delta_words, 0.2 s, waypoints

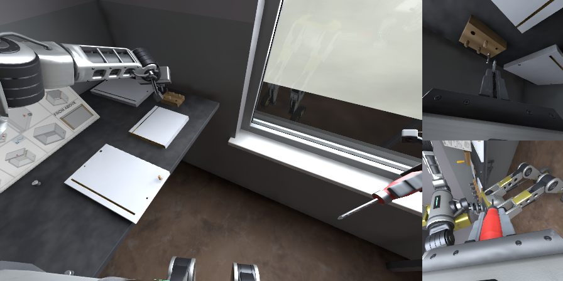R 361 325 134, -88 34 -32, 30 94 16, 27. L -207 386 621, -5 74 67, -100 0 -7, 5. Base. Head 5 50. Camera 1277, 0 77 64, 100 0 0

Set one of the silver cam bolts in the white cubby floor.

R right 0 tipaway 0 close 10 L up 4 tipaway 0 close 5 B500500500 E498499
